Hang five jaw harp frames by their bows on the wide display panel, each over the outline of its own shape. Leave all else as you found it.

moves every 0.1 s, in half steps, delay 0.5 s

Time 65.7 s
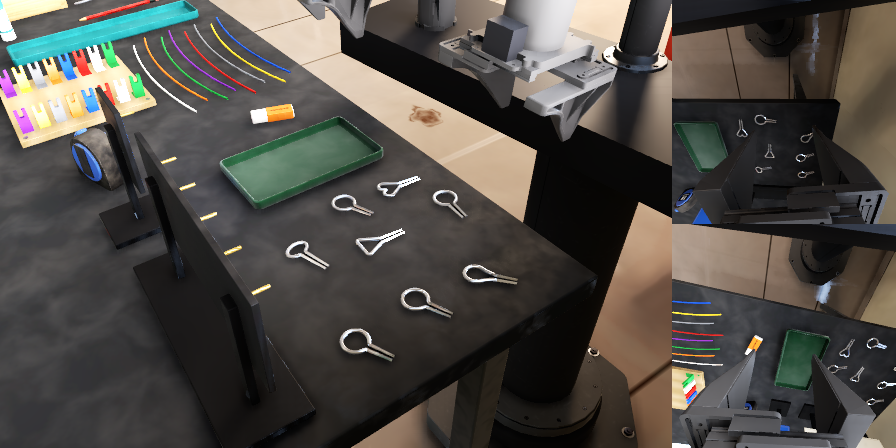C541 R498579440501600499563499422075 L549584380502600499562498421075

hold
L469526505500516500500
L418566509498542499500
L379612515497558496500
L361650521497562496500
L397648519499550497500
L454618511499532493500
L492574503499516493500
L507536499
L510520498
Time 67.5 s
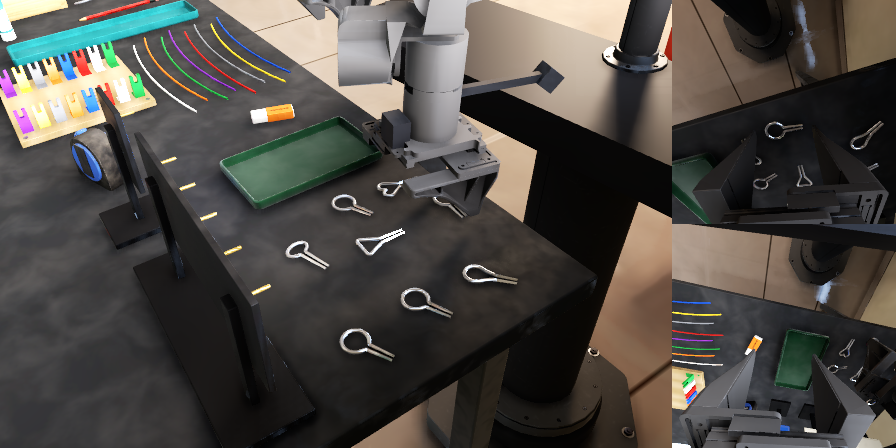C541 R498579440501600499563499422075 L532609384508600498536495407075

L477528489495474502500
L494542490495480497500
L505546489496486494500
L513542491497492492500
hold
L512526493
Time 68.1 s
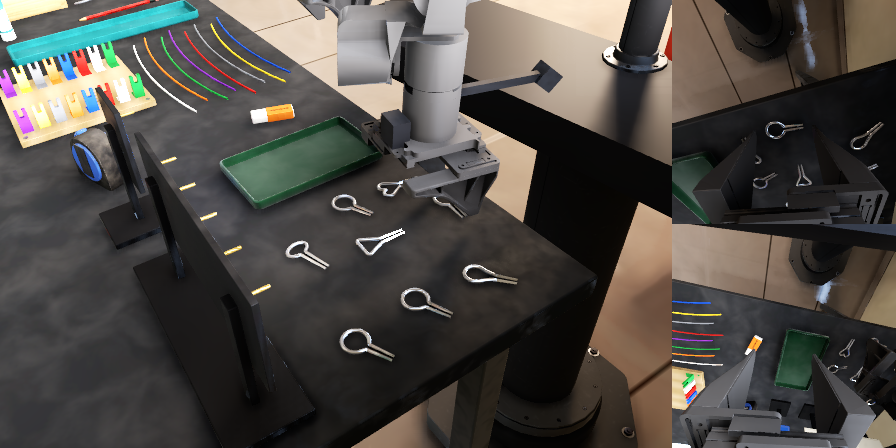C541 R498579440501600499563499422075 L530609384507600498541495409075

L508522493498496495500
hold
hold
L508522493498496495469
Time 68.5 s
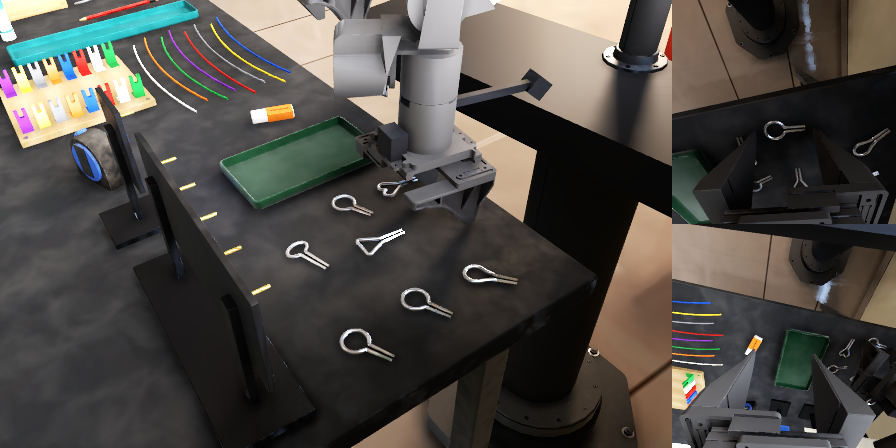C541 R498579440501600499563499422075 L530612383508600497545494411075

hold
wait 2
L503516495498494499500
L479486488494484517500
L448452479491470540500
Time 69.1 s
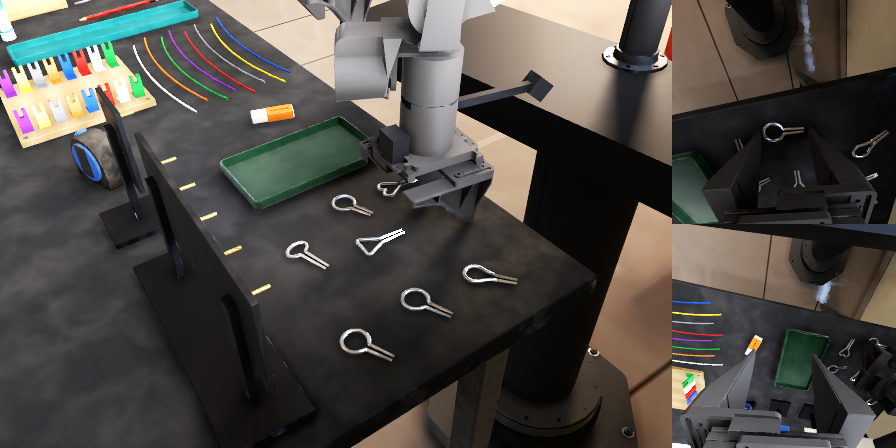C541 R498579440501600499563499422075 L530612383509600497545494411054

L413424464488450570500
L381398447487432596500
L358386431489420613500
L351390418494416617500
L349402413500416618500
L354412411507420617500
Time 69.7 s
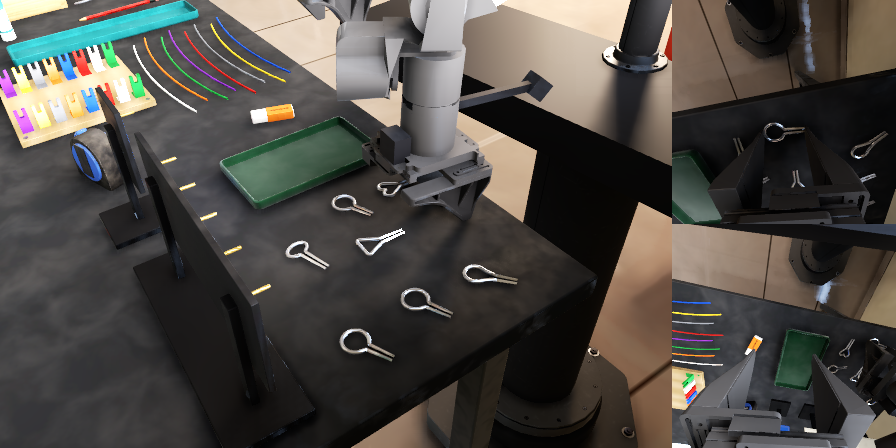C541 R498579440501600499563499422075 L530612382504600496550495413054

L361414410515422616500
L362408408517426620500
L363406406523430622500
L368406406524434625500
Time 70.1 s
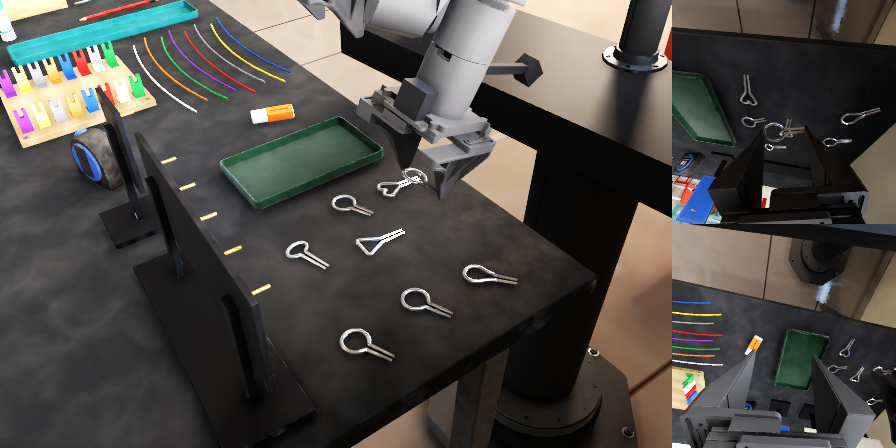C541 R498579440501600499563499422075 L516599374463592487572519433054

L377414406528438625500
L388436410530444621500
L404454418531452611500
L414462425529460601500
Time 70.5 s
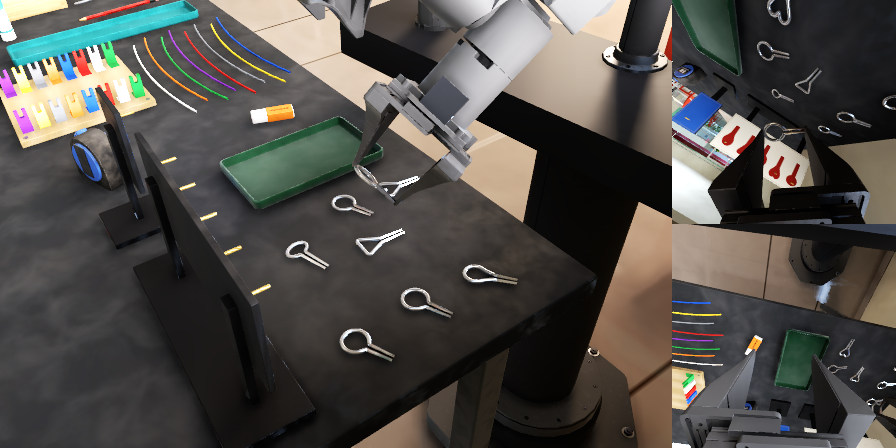C541 R498579440501600499563499422075 L502595363434570472574554461054

L427466435521470584500
L435468446515478565500
L450474460510488543500
L467490477507496521500
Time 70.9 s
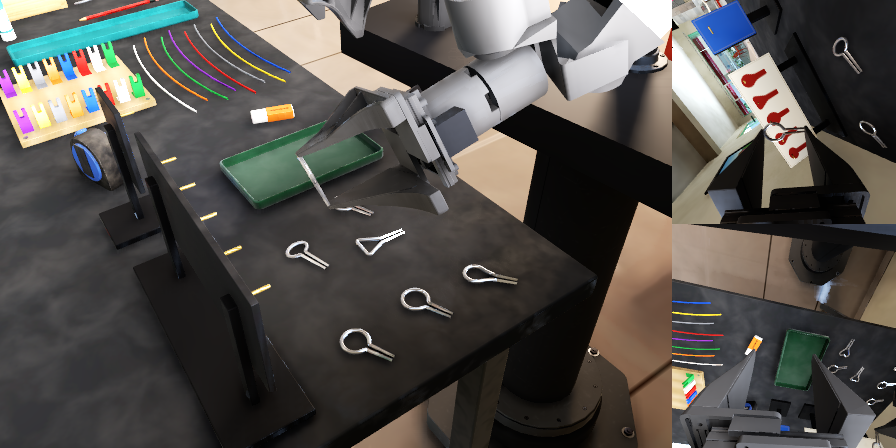C541 R498579440501600499563499422075 L485588352417535457544588486054

L480502486505498509500
hold
L493510492502500501500
hold
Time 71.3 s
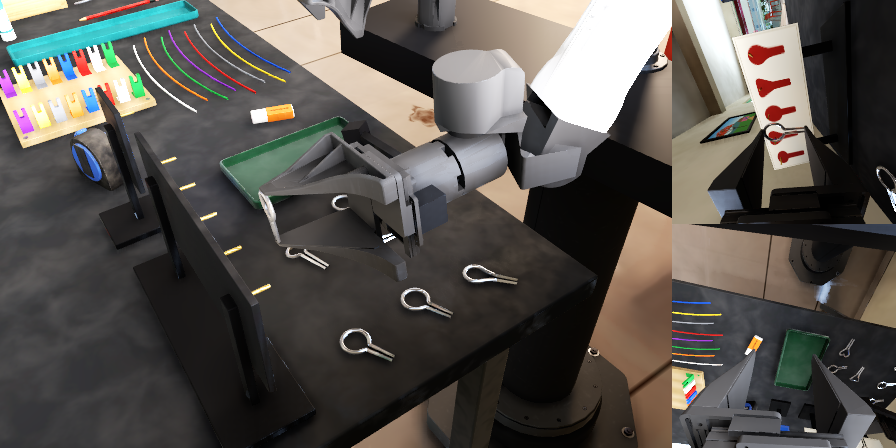C541 R498579440501600499563499422075 L475591345415514448517599499054

hold
L486520497507502499500
L477526502510502498500
L474530494508498497500
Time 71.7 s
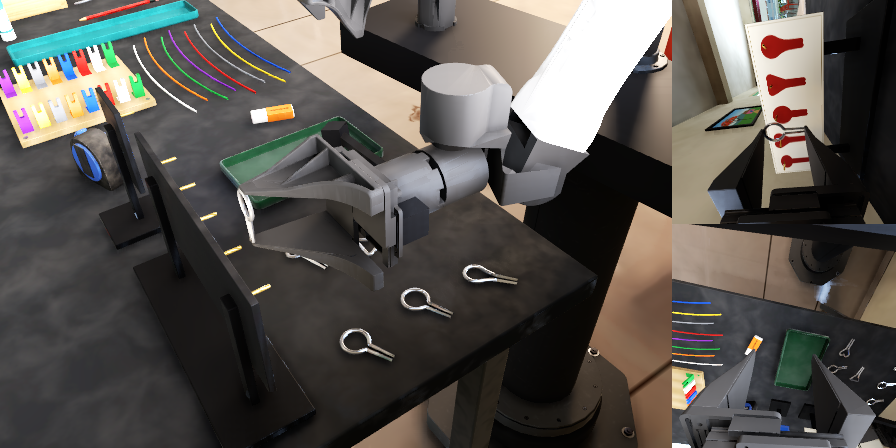C541 R498579440501600499563499422075 L472589343415510448511599500054

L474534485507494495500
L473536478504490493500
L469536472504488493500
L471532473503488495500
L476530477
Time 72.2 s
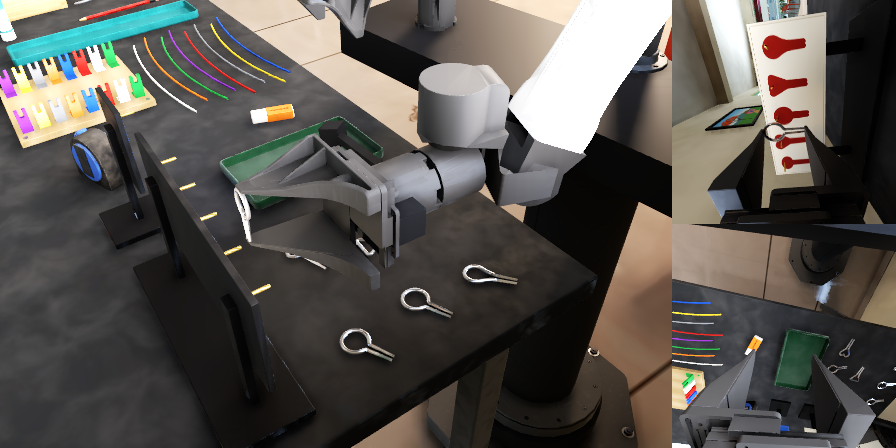C541 R498579440501600499563499422075 L470589343415509448510600501054

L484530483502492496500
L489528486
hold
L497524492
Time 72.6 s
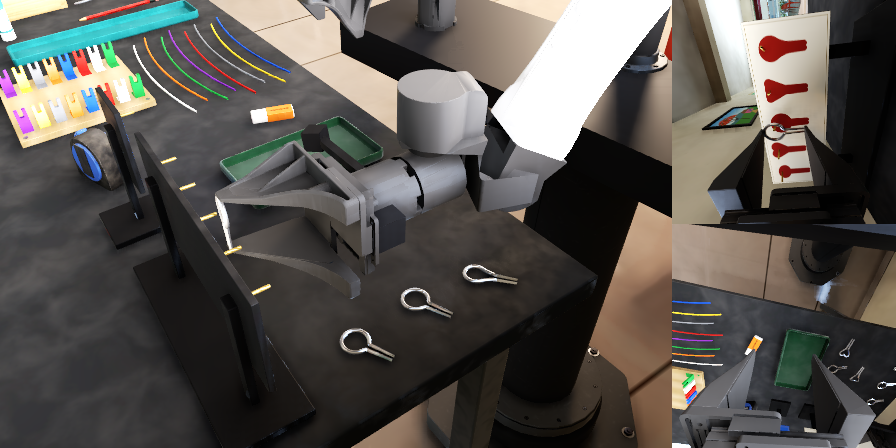C541 R498579440501600499563499422075 L466590341416510446510599502054

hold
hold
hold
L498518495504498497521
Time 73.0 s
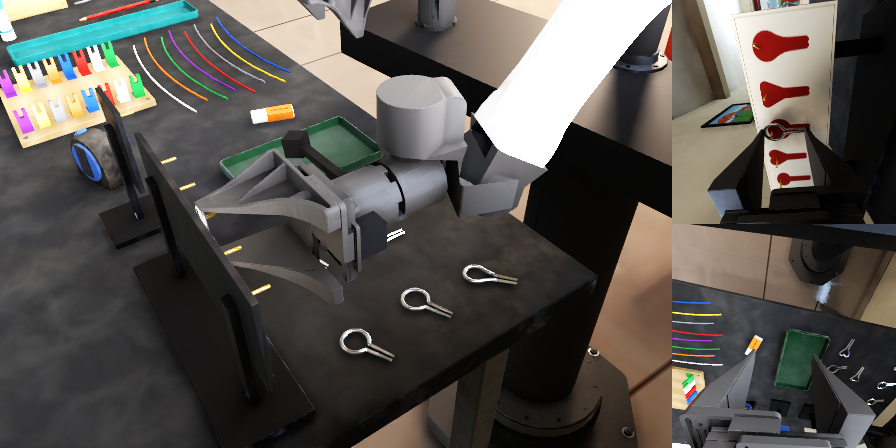C541 R498579440501600499563499422075 L463591339418509444510599502054

hold
hold
hold
L498502499502498501500
L501472507500498509500
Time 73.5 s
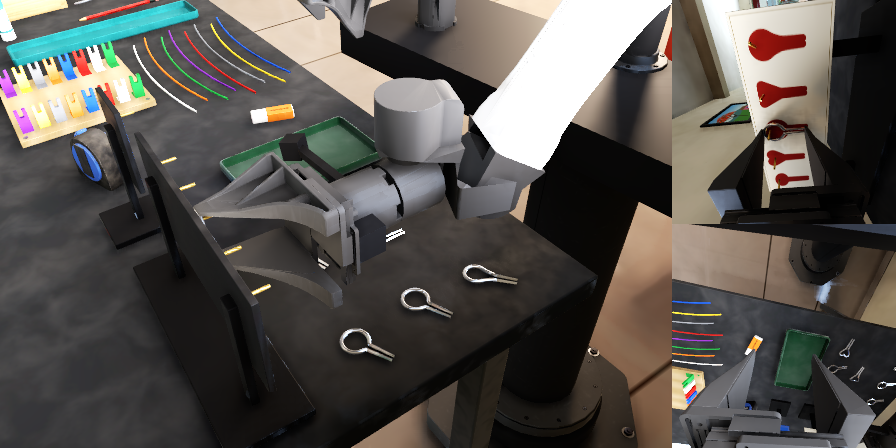C541 R498579440501600499563499422075 L463591339418510444510599502058

L508464515500500509500
L518472518498500504500
L538492523498502486500
L562514528493506463500
L596528531493512437500
L638542536495522406500
L670544543499530388500
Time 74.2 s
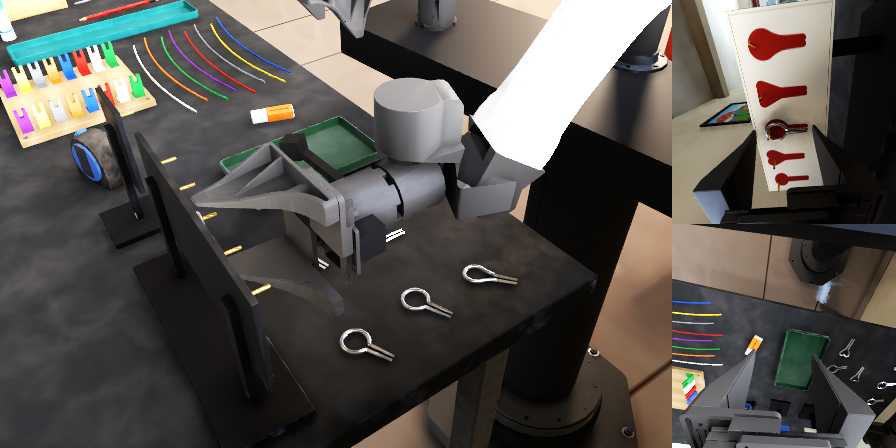C541 R498579440501600499563499422075 L464591340418510444510599503075

L687534549503536379500
L699530553510540376500
L710534553517542375500
L720544556525544372500
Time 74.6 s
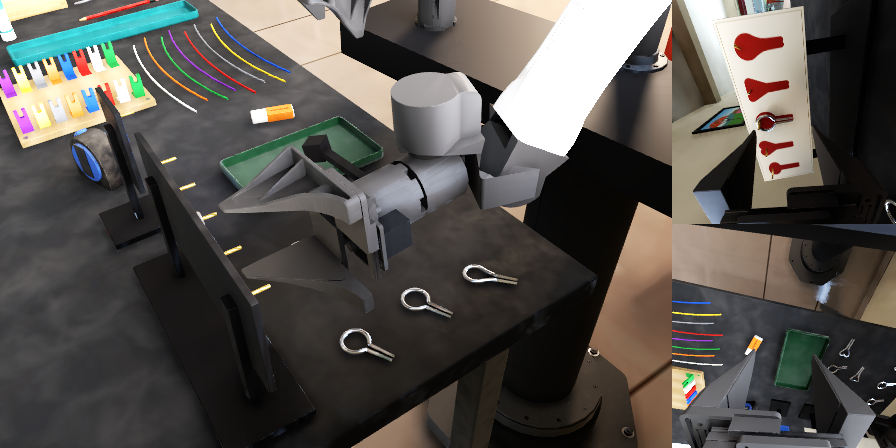C541 R498579440501600499563499422075 L473596343420523445527596501075

L716544554534546372500
L707532550540546377500
L695518546545546386500
L674516540549542395500
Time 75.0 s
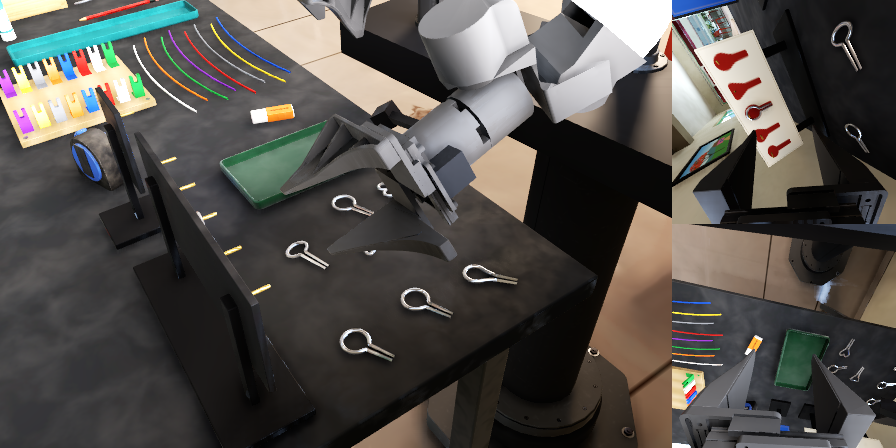C541 R498579440501600499563499422075 L490593347428552453561579495075

L652530536551538405500
L621540530548532419500
L583544521540524437500
L549544513
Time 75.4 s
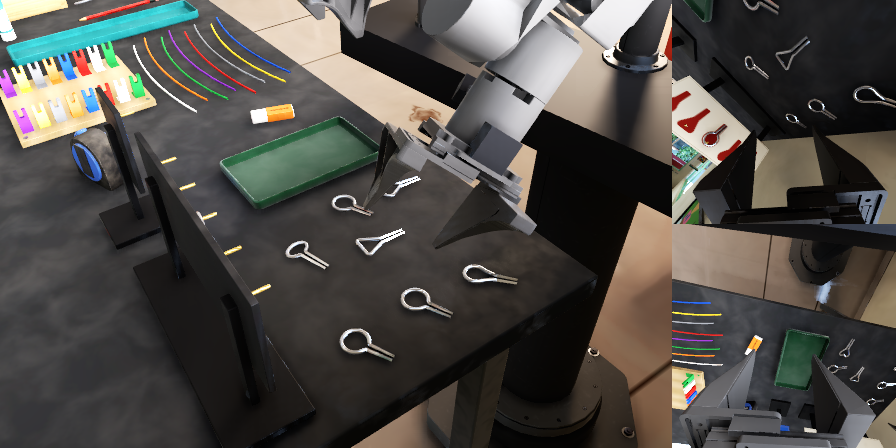C541 R498579440501600499563499422075 L514597352459586470591539487075

L524544505517510479500
L513538502509504491500
L504526500
L503520499
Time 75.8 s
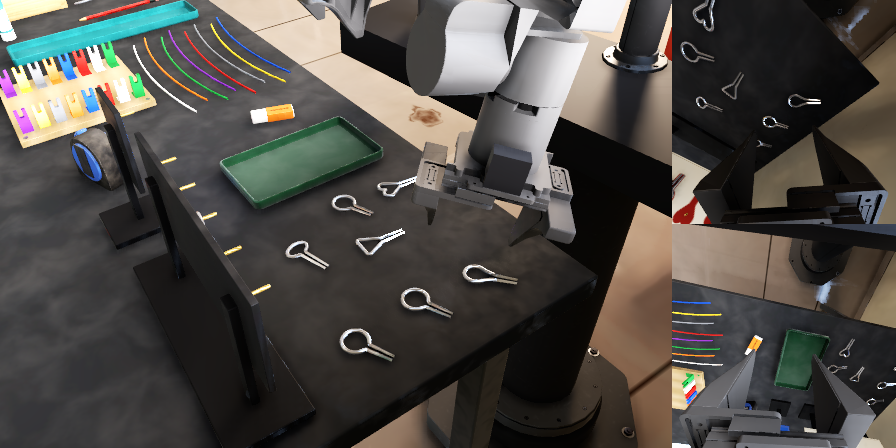C541 R498579440501600499563499422075 L532600355499600494597500474075

hold
hold
hold
hold
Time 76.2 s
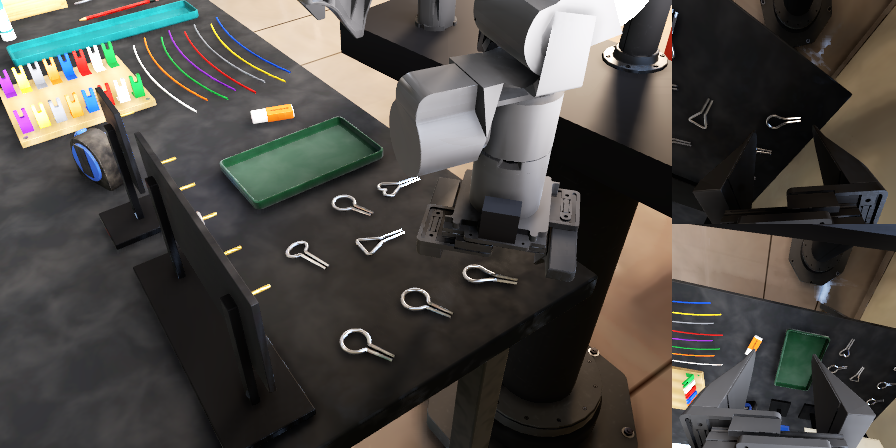C541 R498579440501600499563499422075 L536605356511599501595490470075

L500522500503498499500
L496528498503496499500
L494538499503494499500
L496548500
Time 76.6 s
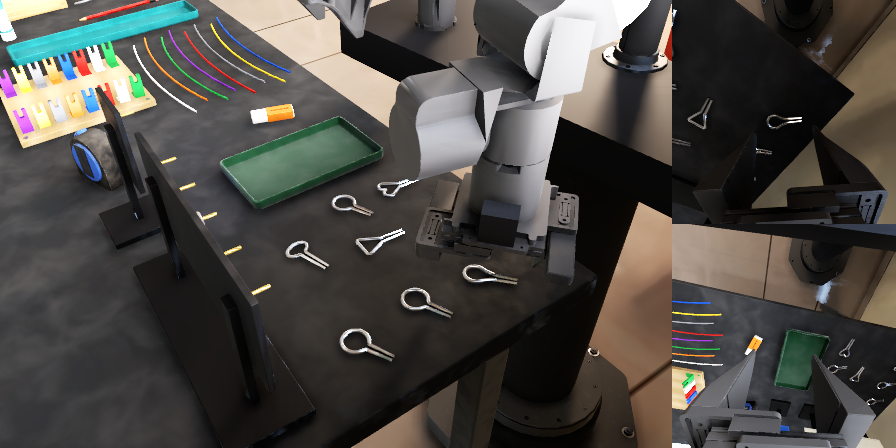C541 R498579440501600499563499422075 L536606355510600501595491470075

L500556500
L504556500
L507550499
L505542498504496497500
L504534500504496497500
hold
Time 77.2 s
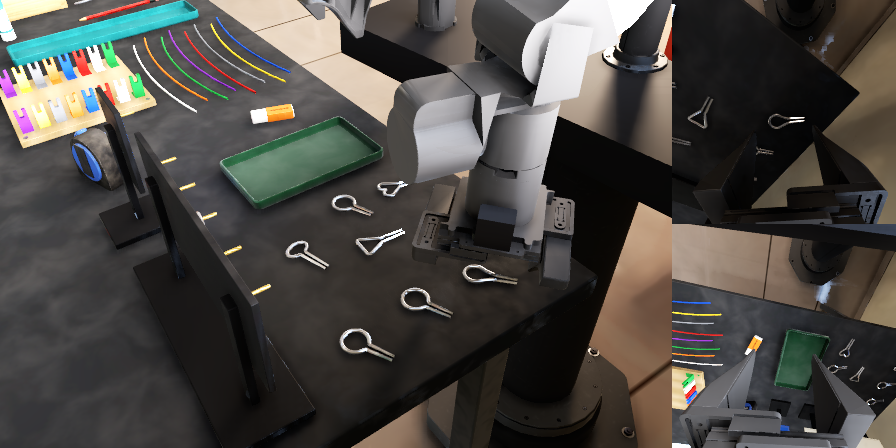C541 R498579440501600499563499422075 L535607355509600501595492470075

L507524504504496495500
hold
hold
L507524504
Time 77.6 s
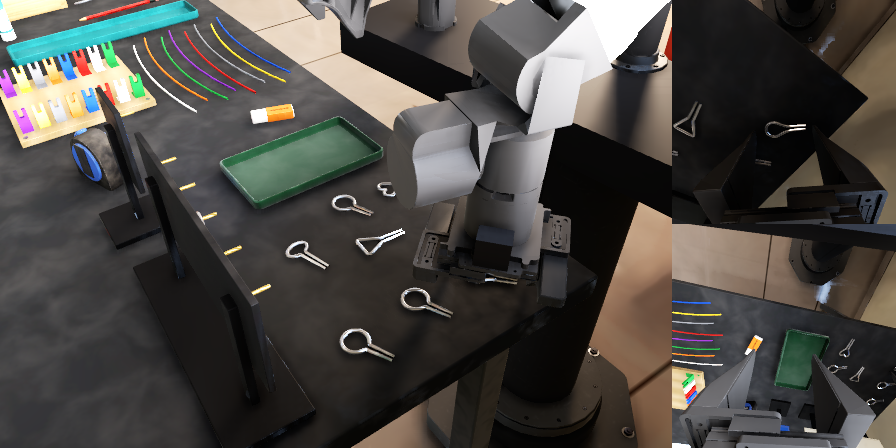C541 R498579440501600499563499422075 L535612355510600501595491471075

L505524503504496497500
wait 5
L504506506504498495500
L502494510
L501506512
L501522512
L500530509
L503532508
hold
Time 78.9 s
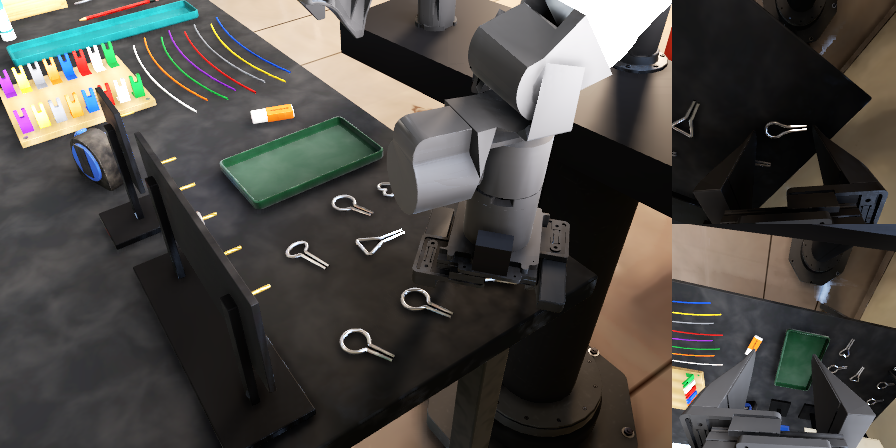C541 R498579440501600499563499422075 L535613355509600501595491471075

L505528509
hold
hold
L503528508504498497469
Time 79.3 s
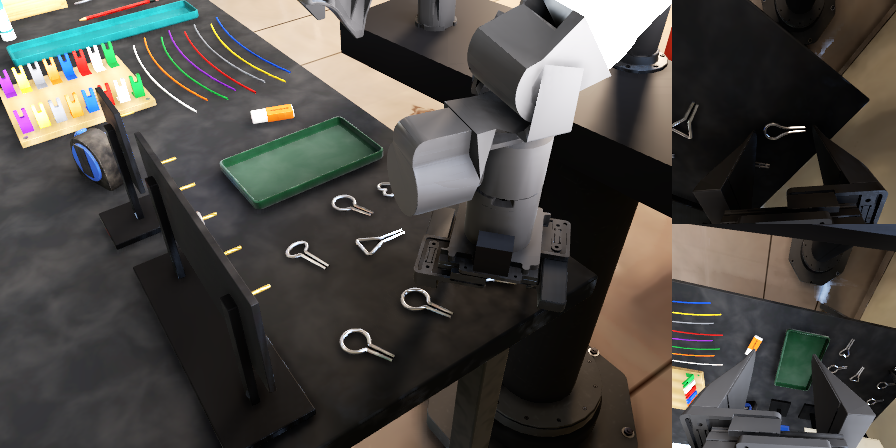C541 R498579440501600499563499422075 L535613356510599502595491471075

hold
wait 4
L483508503496494509500
L457472492483490525500
L419440487467482549500
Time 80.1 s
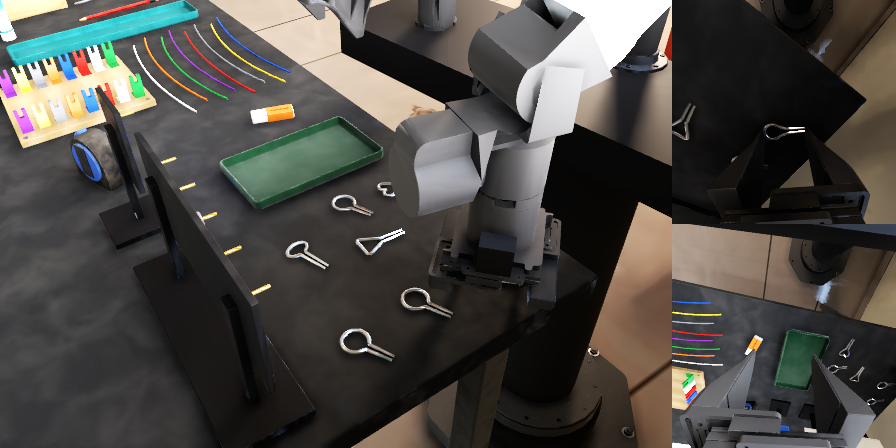C541 R498579440501600499563499422075 L536613356511599502595490470054

L374414490454476576500
L338390494449472595500
L319384501450468607500
L316402504458466609500
L323426507467464604500
L329442508475464601500
L330440511482464605500
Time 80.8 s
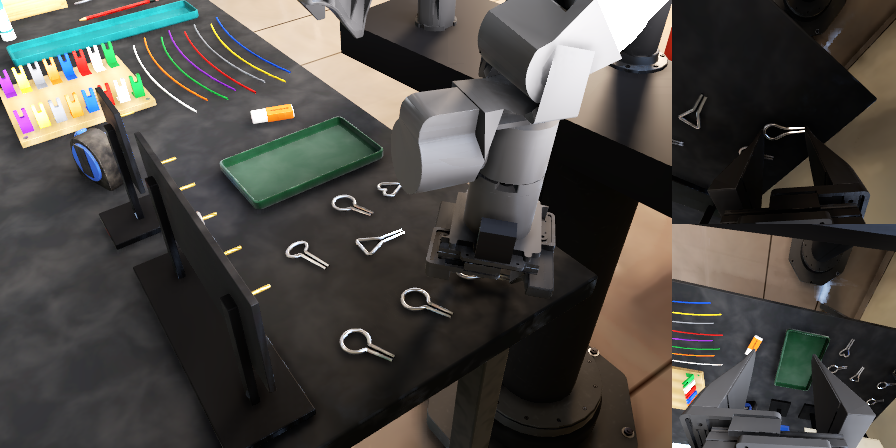C541 R498579440501600499563499422075 L530609356495599491597502476054

L327428513489466610500
L323422516495468615500
L329428517502472614500
L340434518507474613500
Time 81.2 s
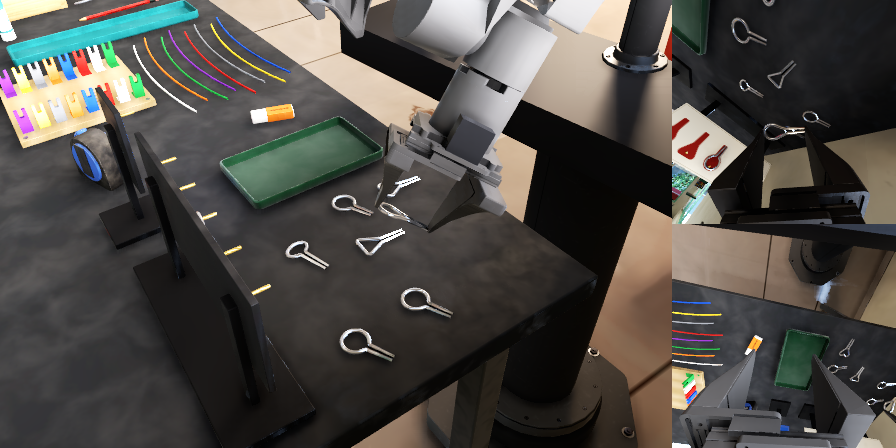C541 R498579440501600499563499422075 L508598359456585471590541482054

L357444515513478606500
L368452511516482599500
L386458506516486586500
L410468503513490569500
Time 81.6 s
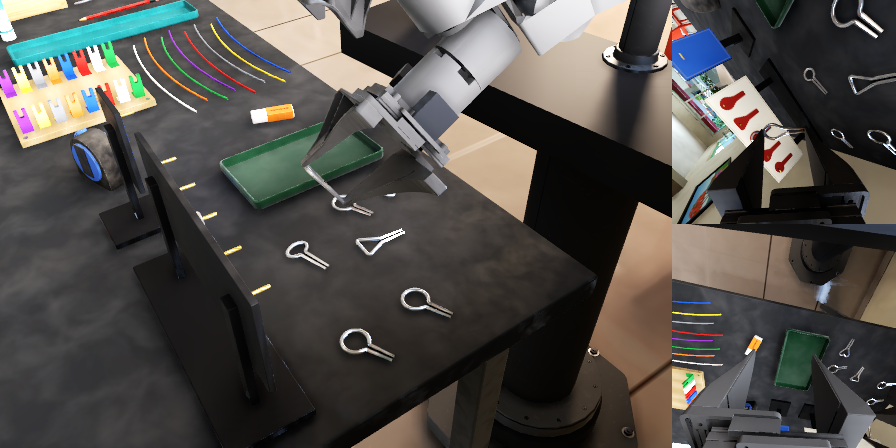C541 R498579440501600499563499422075 L489592362431560460569572488054

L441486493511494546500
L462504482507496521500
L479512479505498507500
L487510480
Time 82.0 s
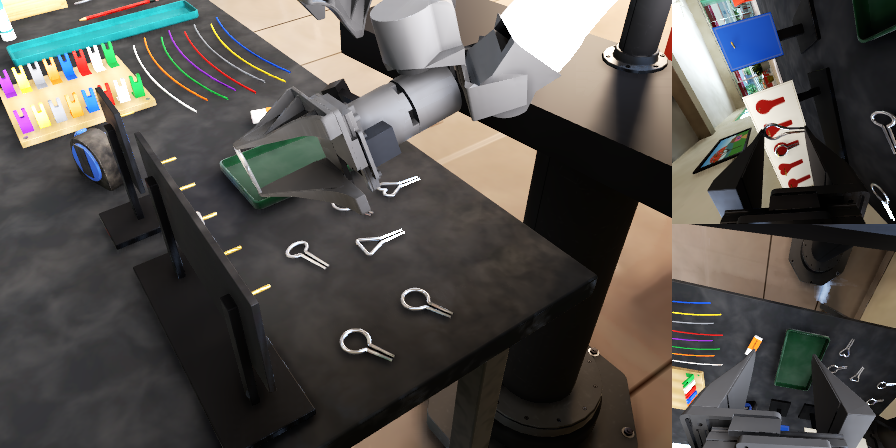C541 R498579440501600499563499422075 L466592366415525454530595496054

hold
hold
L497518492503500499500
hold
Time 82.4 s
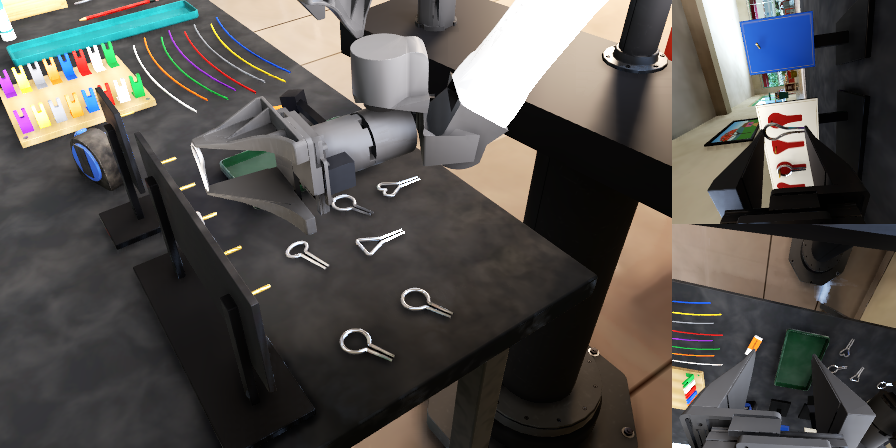C541 R498579440501600499563499422075 L457591365413511453512599501054

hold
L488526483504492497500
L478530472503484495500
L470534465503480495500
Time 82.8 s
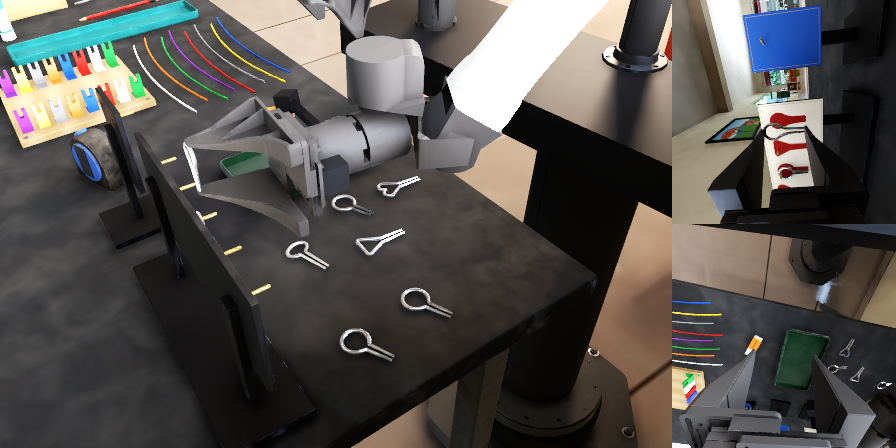C541 R498579440501600499563499422075 L456590364413510452511599501054

L470534465503480495500
L480536472503484495500
L488536479502490496500
L495534487
hold
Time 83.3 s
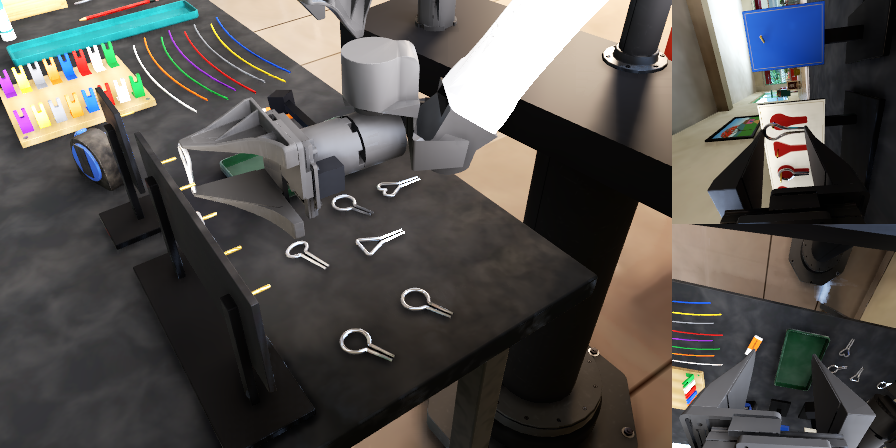C541 R498579440501600499563499422075 L453590362414509449509600501054

L498524490
hold
hold
L500522491502498496521
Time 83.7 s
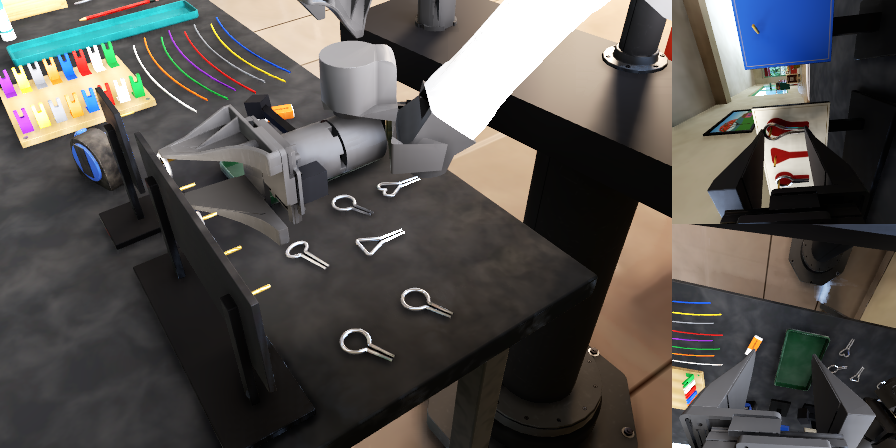C541 R498579440501600499563499422075 L451591360417509445509600502054

hold
hold
hold
L502504496502498501500
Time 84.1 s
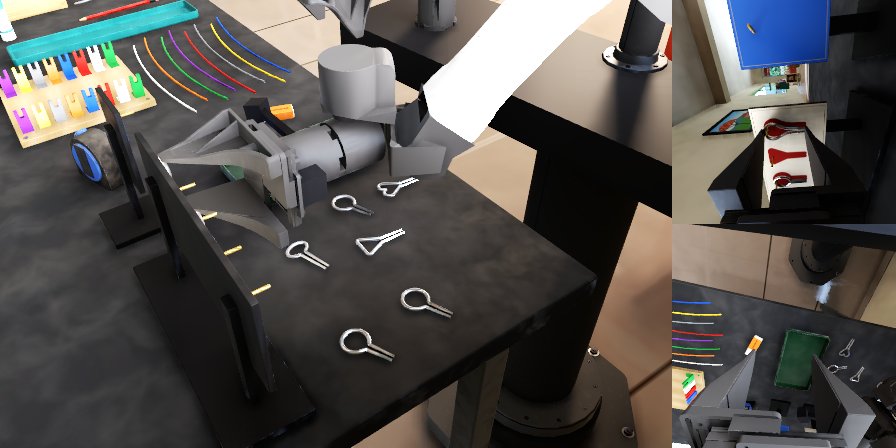C541 R498579440501600499563499422075 L450591360417509445509600502054

L505470509503498508500
L510458516500498509500
L519466520500498504500
L532478522493500492500
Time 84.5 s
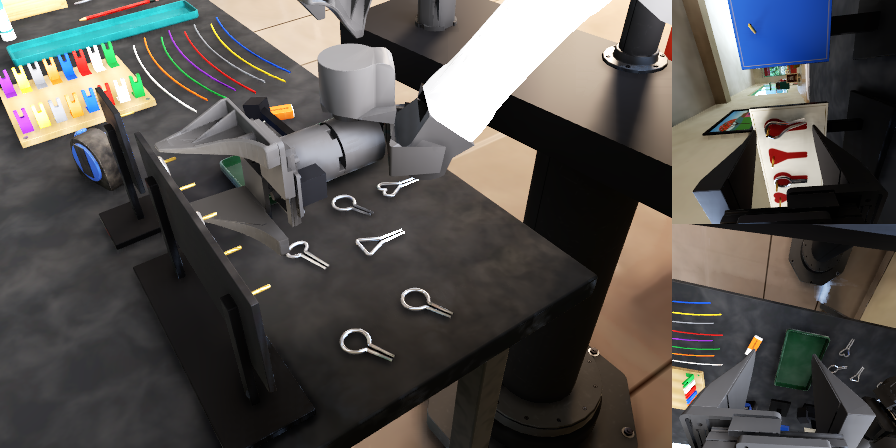C541 R498579440501600499563499422075 L450591360417509445509600502075

L542482527485504477500
L561494530474508454500
L582516529464516424500
L598524523458522404500
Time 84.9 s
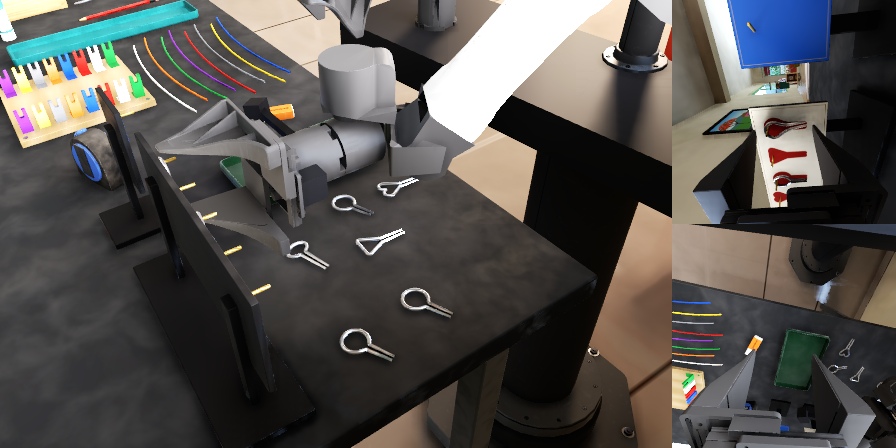C541 R498579440501600499563499422075 L452592361417509445510599502075

L600522518454526393500
L606522507457530388500
L613530493459532384500
L618548486462534381500
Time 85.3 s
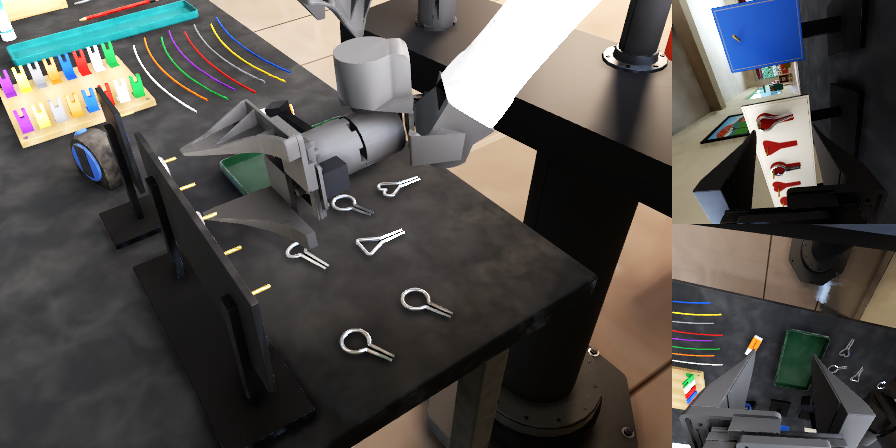C541 R498579440501600499563499422075 L458594364417517446522597496075

L623568485467538377500
L627570486469542376500
L623560485475544379500
L612560486477544387500
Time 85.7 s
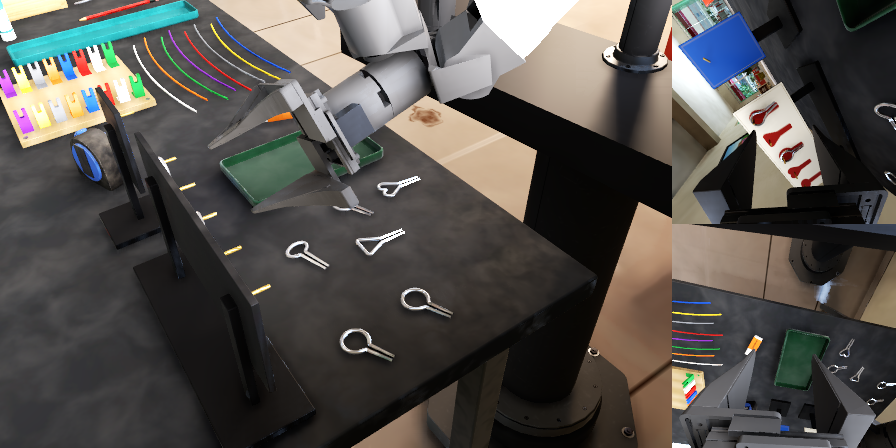C541 R498579440501600499563499422075 L470595365426543448562574473075

L598568490483542394500
L580570492488538410500
L554564495493530432500
L531558495497520456500
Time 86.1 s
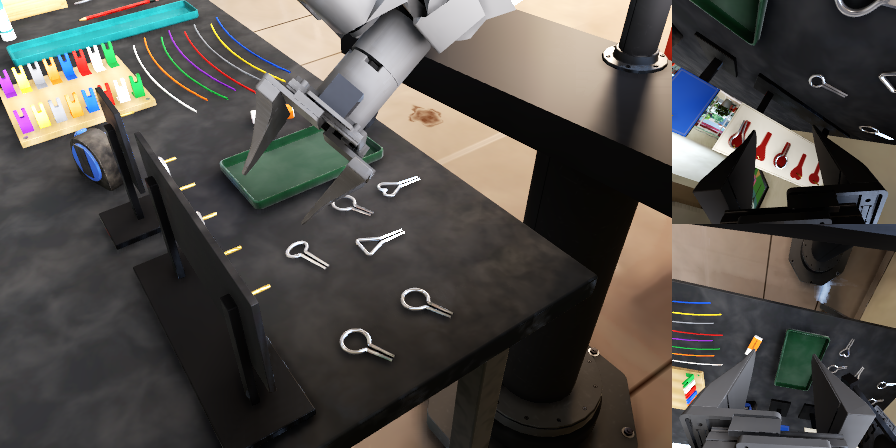C541 R498579440501600499563499422075 L481598363445566449582533454075

L513556495498512477500
L504548495501506489500
hold
hold
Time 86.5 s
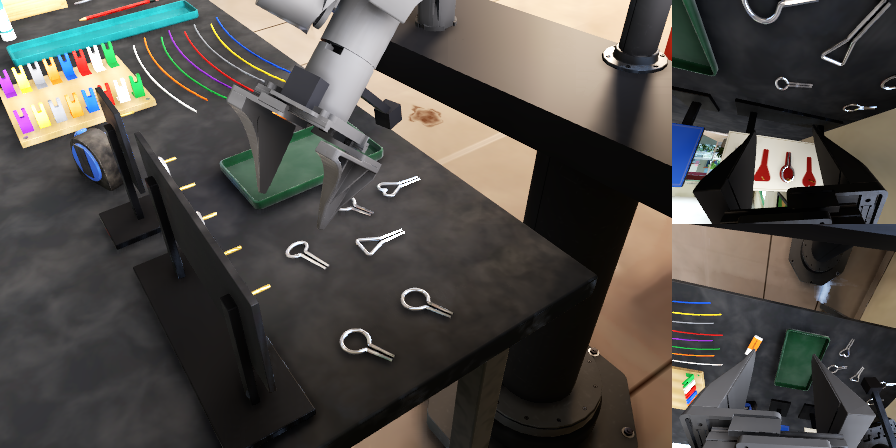C541 R498579440501600499563499422075 L487603362462578450580501440075

hold
hold
hold
hold
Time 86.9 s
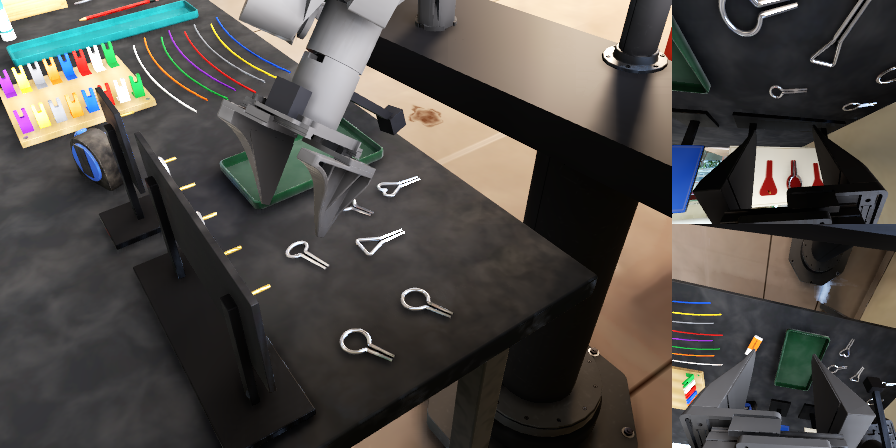C541 R498579440501600499563499422075 L488608362468581451576491436075

L509542495501500494500
L512554495
L514564494499498493500
L515568492499496493500
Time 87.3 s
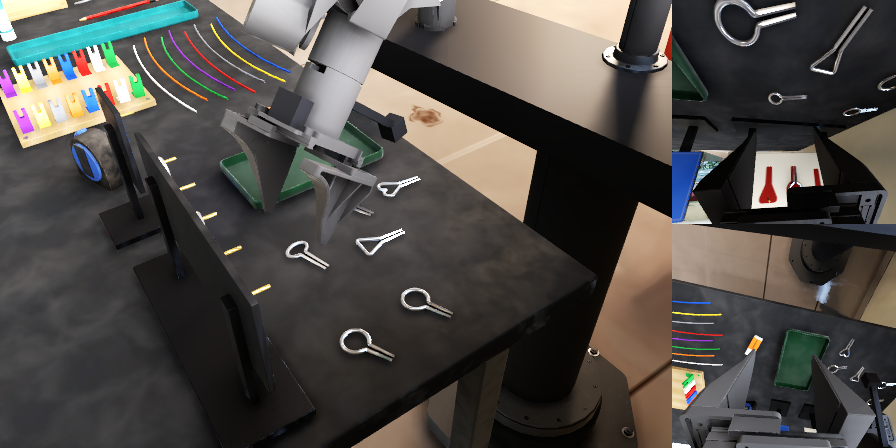C541 R498579440501600499563499422075 L488608362467581451576492436075

L505560498
L501554507498498499500
L500552509
L504554506
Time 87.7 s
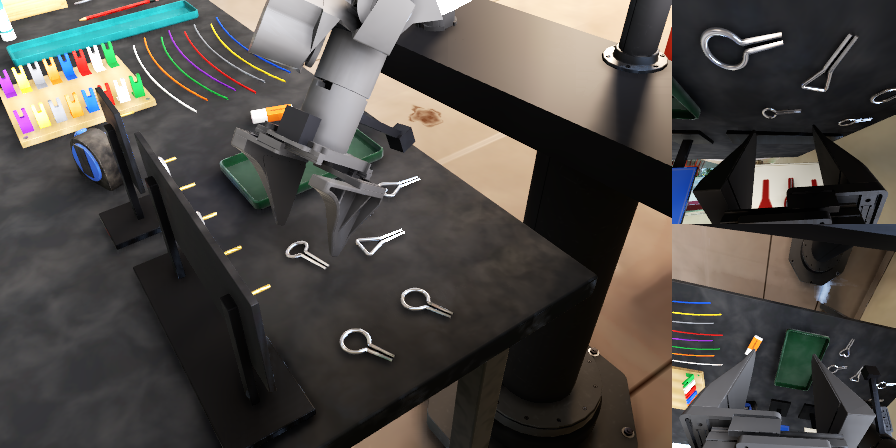C541 R498579440501600499563499422075 L488610362468581451576491436075

L505550503498498495500
hold
hold
L508550502
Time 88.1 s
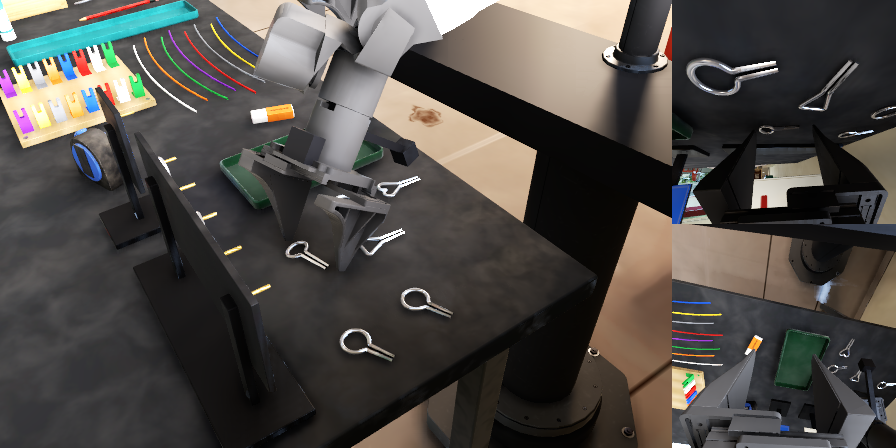C541 R498579440501600499563499422075 L489614363468581451576491436075

hold
hold
L493534505500502500500
L480522508501506503500
L485530508502506501500
L491540509503506499500
L496546507502506496500
L501550507
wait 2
L501550507
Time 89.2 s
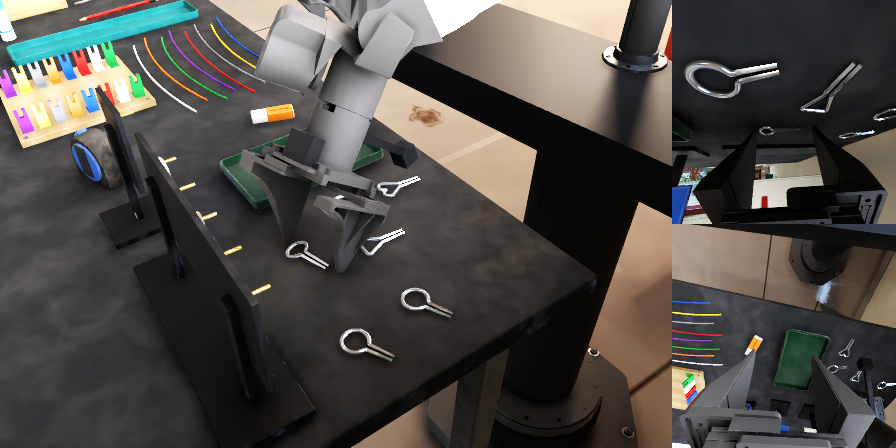C541 R498579440501600499563499422075 L488614363468581451576491435075

hold
hold
L501550507503502495470
hold
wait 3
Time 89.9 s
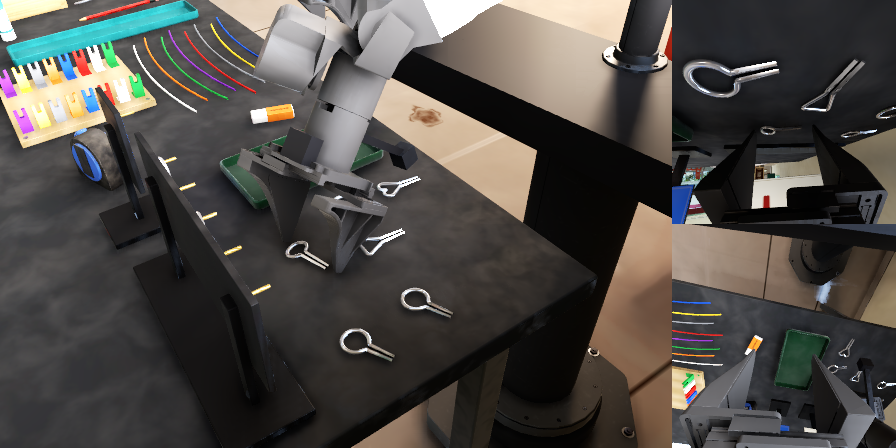C541 R498579440501600499563499422075 L488614363467581451575491434075

hold
L494514495500492509500
L471450473498478537500
L460402449495460569500
L462372432496442596500
L467354413498432615500
L464350400499426631500
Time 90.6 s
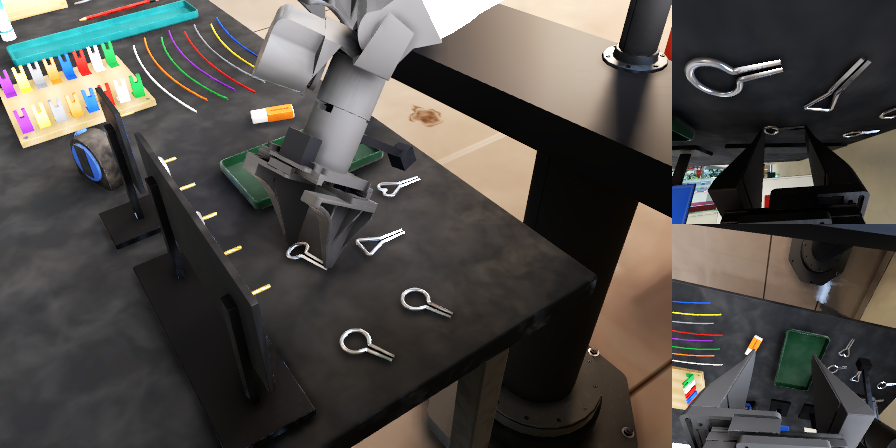C541 R498579440501600499563499422075 L487614363466581451575491434053

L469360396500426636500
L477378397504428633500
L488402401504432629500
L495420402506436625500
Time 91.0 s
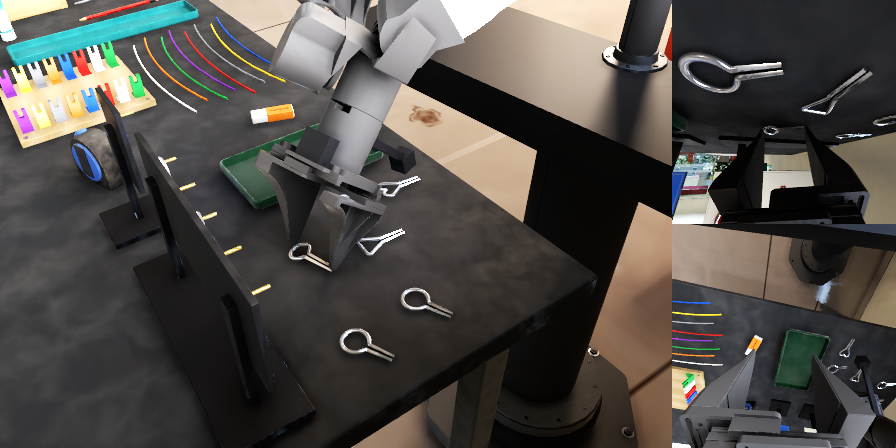C541 R498579440501600499563499422075 L487609359458572445583507445053

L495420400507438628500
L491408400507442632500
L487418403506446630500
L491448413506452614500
